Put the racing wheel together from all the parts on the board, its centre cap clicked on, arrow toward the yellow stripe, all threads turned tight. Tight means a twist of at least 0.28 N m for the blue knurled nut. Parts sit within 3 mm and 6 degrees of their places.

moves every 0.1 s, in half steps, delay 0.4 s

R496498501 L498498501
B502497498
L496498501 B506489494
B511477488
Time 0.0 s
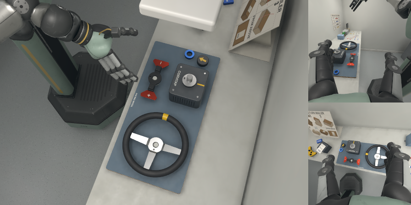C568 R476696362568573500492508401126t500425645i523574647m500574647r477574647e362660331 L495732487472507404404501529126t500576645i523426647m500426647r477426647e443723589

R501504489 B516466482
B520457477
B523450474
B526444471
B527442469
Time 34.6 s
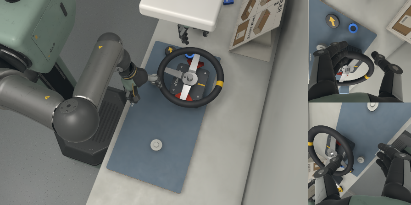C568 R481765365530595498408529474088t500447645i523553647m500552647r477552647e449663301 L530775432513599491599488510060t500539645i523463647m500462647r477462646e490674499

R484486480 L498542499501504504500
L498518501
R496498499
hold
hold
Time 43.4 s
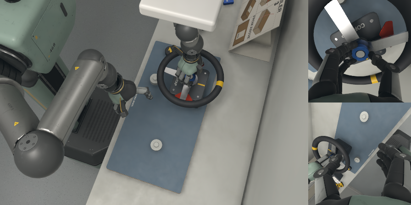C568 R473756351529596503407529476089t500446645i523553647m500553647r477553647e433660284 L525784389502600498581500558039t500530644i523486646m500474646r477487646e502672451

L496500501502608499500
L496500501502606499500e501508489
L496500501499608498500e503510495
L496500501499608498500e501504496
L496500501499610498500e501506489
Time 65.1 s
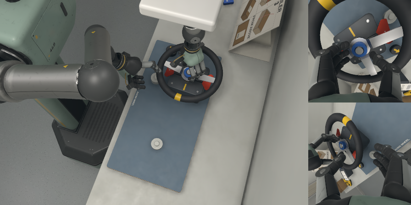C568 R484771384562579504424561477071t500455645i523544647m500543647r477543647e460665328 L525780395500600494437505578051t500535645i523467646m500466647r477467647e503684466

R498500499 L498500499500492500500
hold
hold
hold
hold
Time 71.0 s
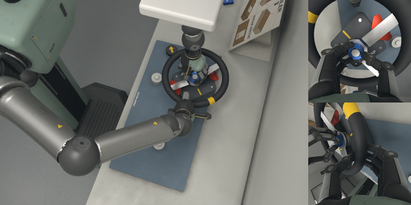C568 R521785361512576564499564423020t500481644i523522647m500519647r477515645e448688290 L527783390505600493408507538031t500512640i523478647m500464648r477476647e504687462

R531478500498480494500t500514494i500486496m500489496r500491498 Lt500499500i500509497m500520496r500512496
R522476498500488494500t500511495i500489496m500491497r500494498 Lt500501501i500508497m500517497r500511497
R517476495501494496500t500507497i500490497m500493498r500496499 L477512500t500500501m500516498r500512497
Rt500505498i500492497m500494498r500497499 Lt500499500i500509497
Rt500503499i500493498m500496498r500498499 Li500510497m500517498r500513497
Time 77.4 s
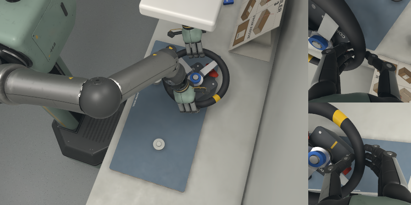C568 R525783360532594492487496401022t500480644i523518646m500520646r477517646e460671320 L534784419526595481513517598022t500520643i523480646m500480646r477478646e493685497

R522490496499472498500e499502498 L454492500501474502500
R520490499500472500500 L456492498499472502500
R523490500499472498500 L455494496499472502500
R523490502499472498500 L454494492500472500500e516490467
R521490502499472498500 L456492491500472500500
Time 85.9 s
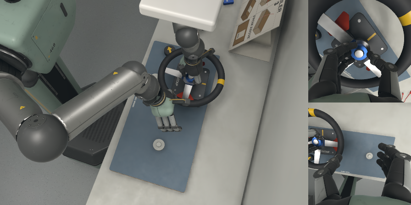C568 R506756340535594499492502400089t500446645i523553647m500552647r477553647e436654291 L526783389505600506537504407037t500527645i523486644m500472646r477481646e501673446

L496504507500602500500e501500518
L496504507500602500500
L496504507500590500500
L498504507500570500500i500503499
L498504507500546500500
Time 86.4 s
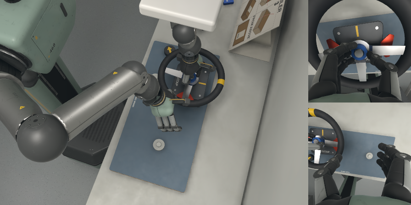C568 R506756340535594499492502400089t500446645i523553647m500552647r477553647e436654291 L526783389508600501446505416037t500526644i523485644m500472646r477481646e501671450

hold
hold
L497504505501502502500
hold
hold
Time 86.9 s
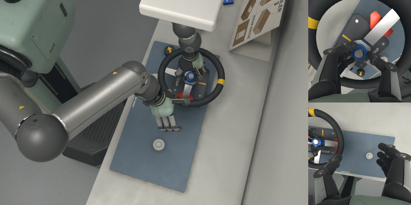C568 R506756340535594499492502400089t500446645i523553647m500552647r477553647e436654291 L526783390507600495404505472037t500526644i523485644m500471646r477480646e500667452

L497500505t500490497i500502499m500508499r500503499
L497496505t500499500i500501500m500501500r500501500
L497492505t500501500i500499500m500499500r500499500
L499488504500496500500
L499488504500480500500t500501500i500499500m500499500r500499500
L498490501500458500500i500498500m500498500r500498500
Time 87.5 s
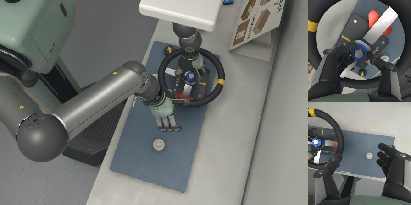C568 R507756340535594499492502400089t500446645i523553647m500552647r477553647e436654291 L526783390506600495403505474038t500526644i523485644m500471646r477480646e500667452

L498496499500432500500t500506500i500490501m500495500r500491500
L498498499498412501500t500508500i500485501m500493500r500489500
L500500500498404501500t500506500i500486501m500495500r500491500
L500498500499402498500i500491501m500498500r500495500
L498498501500400500500m500501500
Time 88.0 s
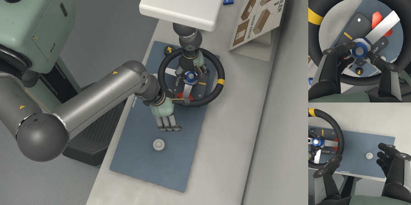C568 R506756340535594499492501400089t500446645i523553647m500552647r477553647e436654291 L526781390506600496409504459040t500528645i523484645m500470647r477479646e500667452

L498498499498400501500m500502500
L499500498498402501500m500503500e504520484
L500500500500402500500m500502500
L500498500500402500500
L500498500500402500500
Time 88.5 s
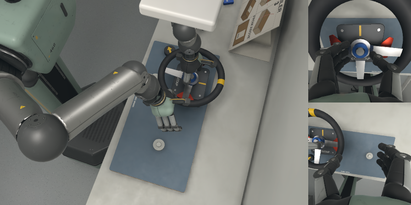C568 R507756340535594499492502400089t500446645i523553647m500552647r477553647e436654291 L526781390508600502474504404052t500534645i523468646m500464646r477468646e502673451

L501500502498400501500e500508485
L501504502499404502500
L500506500500422500500
L496512501500444500500e502514491
L498506501500470500500e500502492
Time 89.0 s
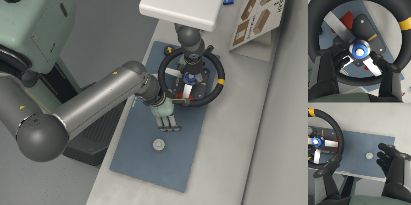C568 R507756340535594499492502400089t500446645i523553647m500552647r477553647e436654291 L526781390503600508561504421050t500534645i523468646m500467647r477468646e503679449

hold
hold
hold
L497502503t500497500i500503500m500503500r500503500
L495506504t500494500i500507500m500507500r500506500
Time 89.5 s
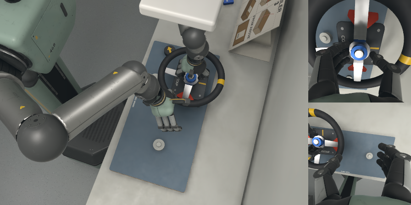C568 R507756340535594499492502400089t500446645i523553647m500552647r477553647e436654291 L527783390498600508596504472050t500534645i523468646m500467647r477468646e503681447

L494504502t500490500i500510500m500510500r500509500
L496500501t500489500i500511500m500511500r500511500
Lt500497499i500501500m500502499r500501500
Lt500488496i500502499m500507498r500502499
Lt500479492i500506497m500513496r500505497
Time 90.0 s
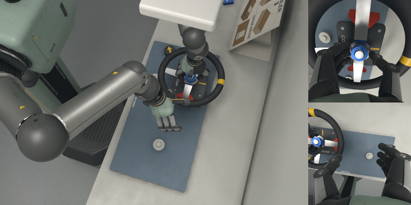C568 R507756340535594499492502400089t500446645i523553647m500552647r477553647e436654291 L526784390498600508596504473043t500531645i523472646m500471647r477472646e503681447

Lt500476491i500508497m500514496r500508497
Lt500475491i500509498m500518496r500509498
Lm500519495
Li500504499m500520495r500509498
L492496502502500499500i500503499
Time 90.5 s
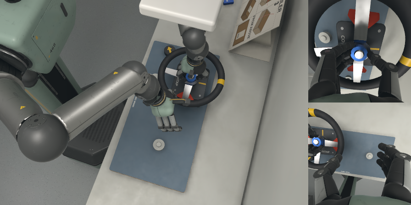C568 R507756340535594499492502400089t500446645i523553647m500552647r477553647e436654291 L526784390498600508596504473039t500527644i523481645m500471647r477479645e503681447

L492496502504504499500
L492496500504520499500
L492496502501540498500
L492496502501564498500
L490496503502584499500
L490496503502594499500
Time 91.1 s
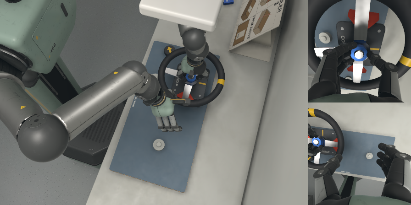C568 R507756340535594499492502400089t500446645i523553647m500552647r477553647e436654291 L526784390498600509596504472038t500527644i523485644m500471647r477480645e503681446

L490496503499592498500e494472502
L491496505500574500500
L491496505502556499500t500475491r500506499
L491498505502532499500
L493498506500512500500i500504499r500502499
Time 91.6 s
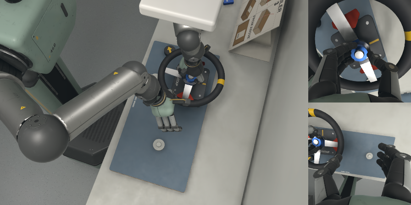C568 R507756340535594499492502400089t500446645i523553647m500552647r477553647e436654291 L526784390505599509562504422038t500527644i523485644m500471647r477480645e502677446

hold
hold
L494500508500520500500
L494500508502540499500
L494500510502562499500
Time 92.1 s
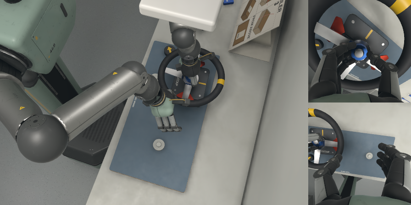C568 R506756340535594499492502400089t500446645i523553647m500552647r477553647e436654291 L526784389509599506526504403038t500527644i523483644m500471647r477483645e501673446

L495502512502580501500i500506498m500520494e499494513
L497508511502586501500t500482494i500506498m500516496r500504499e503504518
L499510511502584499500e502506516
L501510510502572499500t500483493i500502500m500514497r500504499e505516517
L501512510502552499500e505518517
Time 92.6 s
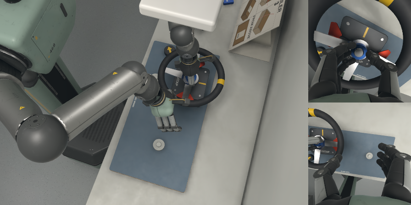C568 R506756340535594499492502400089t500446645i523553647m500552647r477553647e436654291 L526783389511599503500503400031t500521643i523483645m500472647r477484644e501670448

L502512508502530499500t500482492m500516496r500502500e504512507
hold
hold
hold
L504504507t500484493m500515496r500499500
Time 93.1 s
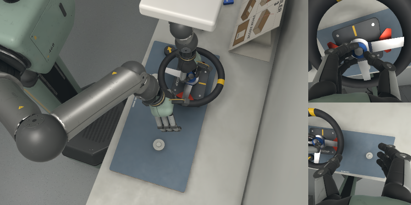C568 R506756340535594499492502400089t500446645i523553647m500552647r477553647e436654291 L525782390511599497439504421027t500519643i523489643m500474646r477489643e501671454

L504498507t500491496i500494501m500510498r500494501
L504494507t500505501i500485503m500501500r500485503
L504490505500498500500t500515502i500479503m500493500r500480503
L501490504500482500500t500516502i500483502m500491500r500483502
L498496501500462500500i500490501r500490501
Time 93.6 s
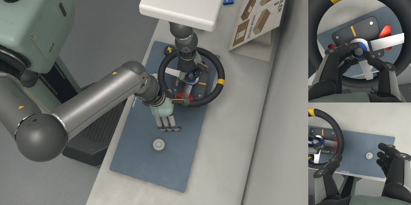C568 R506756340535594499492502400089t500446645i523553647m500552647r477553647e437654291 L525782390510599497435504424027t500519643i523490643m500474646r477490643e501671454

L498500499502438499500t500506501
L499498498502418501500
L501498498501410502500
L501498498501408502500
L500500500501408502500
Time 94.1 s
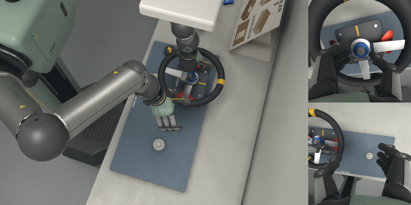C568 R507756340535594499492501400089t500446645i523553647m500552647r477553647e437654291 L526781391510599500452505412049t500534645i523468646m500467646r477468646e501671454

L500500500500408500500
L500500500500408500500e500514479
L500498500498408501500e498500478
L502500499498408501500
L501504502500412500500e500510485
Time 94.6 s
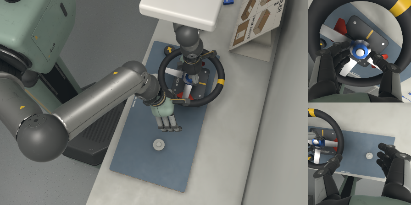C568 R507756340535594499492502400089t500446645i523553647m500552647r477553647e436654291 L526781390506600508534506406051t500535645i523467647m500467646r477468646e503677449

L501510502501428502500
L500510500500448500500e501512496
L498508501500472500500e501510496
L499502502
hold
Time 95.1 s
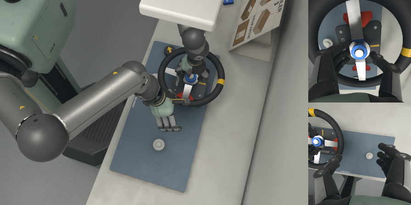C568 R507756340535594499492502400089t500446645i523553647m500552647r477553647e436654291 L527782390498599510592506462051t500535645i523467647m500467646r477468646e503680446

hold
L494502502t500496500i500503500m500503500r500503500
L492502502t500493500i500507500m500506500r500506500
L492500502t500490500i500510500m500509500r500510500
Lt500488499i500511500m500511500r500511500
Lt500495499i500501500m500501500r500501500
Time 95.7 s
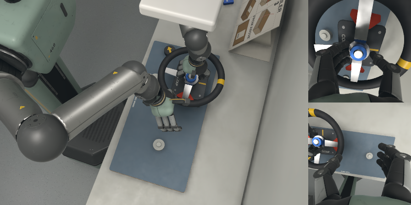C568 R507756340535594499492502400089t500446645i523553647m500552647r477553647e436654291 L527784390496599509598506479051t500535645i523467647m500467646r477468646e503681445

Lt500486496i500503499m500506499r500502499
Lt500477491i500506497m500511496r500506497
Lt500474490i500509497m500514496r500508497
Lt500473489i500509497m500518495r500509497
Lt500474490
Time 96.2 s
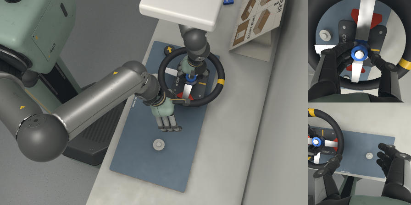C568 R507756340535594499492502400089t500446645i523553647m500552647r477553647e436654291 L526784390496599509598506479041t500530646i523478647m500471647r477478646e503681446

L492498502499502498500i500503499m500519495
L492498502499514498500i500502500r500508498
L492498502500530500500
L492498502500540500500
L492498502500542500500
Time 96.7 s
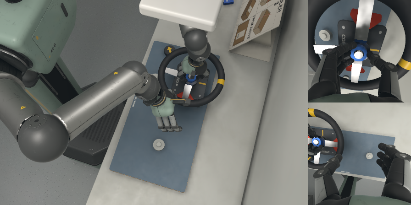C568 R507756340535594499492502400089t500446645i523553647m500552647r477553647e436654291 L527784390496599509598506479038t500527644i523485644m500471646r477480645e503681446

L493498504500542500500i500505498r500504499
L493498506502540499500
L494498508502526499500i500509497m500520495r500501500
hold
Li500511497r500498501
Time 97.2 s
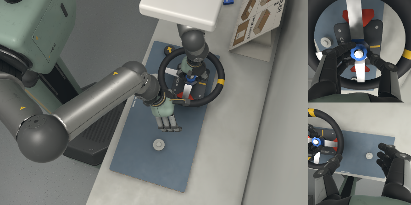C568 R507756340535594499492502400089t500446645i523553647m500552647r477553647e436654291 L526784389499600509590505456038t500526644i523482645m500471646r477483644e503680445

hold
Lt500481493i500509497m500515496r500499500
L496498509t500493498i500503499m500505499
L496494509t500501500i500499500m500499500r500501500
L498490509r500500499
L498488509t500499500i500498500m500499500r500499500
L496484509t500499499i500498500m500499500
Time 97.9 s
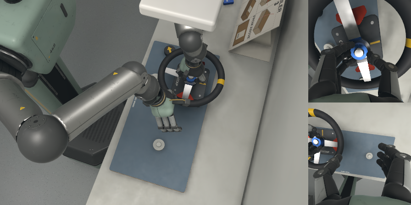C568 R507756339535594499492502400089t500446645i523553647m500552647r477553647e436654291 L526784389501600510581505441038t500527644i523480645m500471647r477484645e502678445

L492482515498500501500t500501499i500496500m500497500r500497500
L480476541t500506500i500491501m500493500r500490501
L468470571496498499500t500509500i500488501m500491500r500483502e497476580
L459470592494496500500t500511501i500486501m500489500r500481502e491474602
L453478602494496500500t500512500i500486500m500489500r500482501
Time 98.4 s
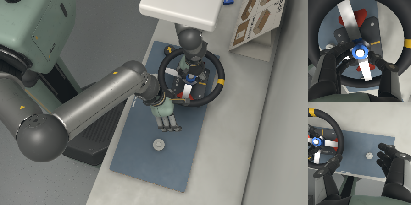C568 R507756340535594499492502400089t500446645i523553647m500552647r477553647e436654291 L526782390501599510580505441043t500530645i523478645m500469647r477483644e502677446

L453486606496496501500t500513500i500487500m500488500r500485500
L452494605496496501500t500513500i500487500m500488500r500487500
L453510602496496501500t500512500i500488500m500489500r500488500
L456528597496496501500t500508500m500494500
L467556576496496501500i500496500m500498500
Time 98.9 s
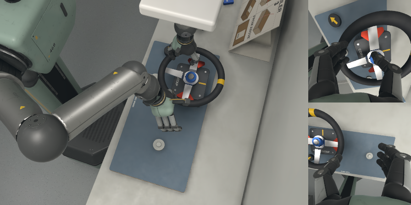C568 R507756340535594499492502400089t500446645i523553647m500552647r477553647e436654291 L518776409501600506581502442065t500540645i523462646m500457647r477463646e500671470

L475584553496496501500m500501500
L487596528m500502500e500566521
L494590510498498499500e505568505
L498568501e506558498
L498540499e505538495
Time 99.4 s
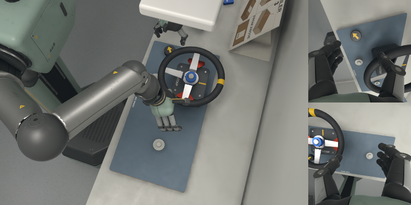C568 R506756340535594499492501400089t500446645i523553647m500552647r477553647e436654291 L507782435500600501584500445093t500554645i523447647m500444647r477447647e491677498

L498518499
L498502499
hold
hold
hold
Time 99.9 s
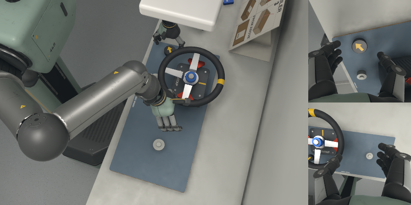C568 R507756340534594499492501400089t500446645i523553647m500552647r477553647e436654291 L505803439500600500584500446092t500555645i523447647m500446647r477447646e492692501

hold
hold
L498498499
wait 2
L498512499t500498500i500502500r500502500
L497526497t500495500i500505500m500504500r500506500
L497536497t500492500i500509500m500508500r500509500
L499538498t500489500i500510500m500510500r500511500
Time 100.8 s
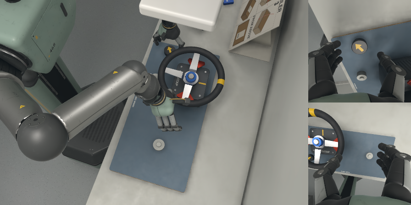C568 R507756340535594499492501400089t500446645i523553647m500552647r477553647e436654291 L505803439501600499584499446092t500555645i523447647m500446647r477447646e492693501

L498532501i500511500m500511500r500511500
L498522501t500494500i500511500m500511500r500511500
L498510499500500500500t500495500i500512500m500511500r500511500
Lt500494500i500512500m500512500r500512500
Lt500492500i500512500m500512500r500512500
